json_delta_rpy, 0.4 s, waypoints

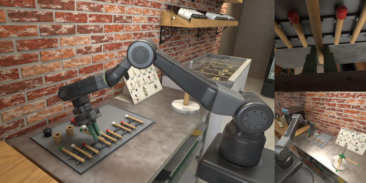R 597 234 67, -56 0 -83, 0 -100 0, 11. Base. Camera 18 759 577, 54 -76 -35, -81 -59 5

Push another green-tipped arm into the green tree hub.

{"arm": {"position": {"x": -4.7, "y": -155.9, "z": 34.2}, "rotation": {"roll": 1.5, "pitch": 6.3, "yaw": 3.5}, "grip": 0.00}, "base": {"forward": -0.2, "left": -0.2, "turn_left": 0.0}}
